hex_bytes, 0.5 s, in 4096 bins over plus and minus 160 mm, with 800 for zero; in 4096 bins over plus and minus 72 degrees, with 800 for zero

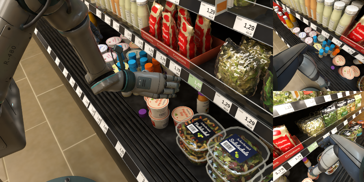R 14 524 672, 35 60 72, 90 0 -43, 83, tips 15 -2 122, 21 96 121, 4 97 123, -12 97 120, -28 97 101. L -224 489 925, 49 80 -34, 5 -42 -91, 93, tips 15 10 122, 24 -103 119, 6 -105 123, -9 -32 78, -18 -32 71. Camera 1151, -9 64 76, 99 14 0

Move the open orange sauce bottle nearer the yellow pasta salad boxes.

6048099868008008001A18008008008008008008008008008008008008008008006EF6EFA09800800800000800800800800800800800800800800800800800800800
